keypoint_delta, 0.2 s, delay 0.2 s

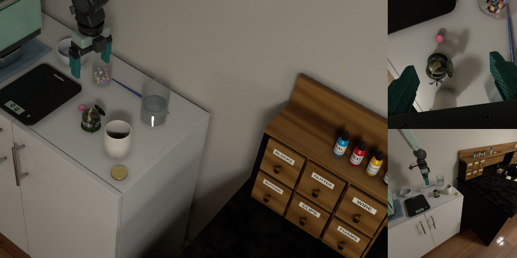R -146 1117 1271, 0 100 0, 69 0 72, 94. Camera 1277, 9 72 69, 99 -13 0

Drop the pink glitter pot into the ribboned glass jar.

R466530508497500503504500497
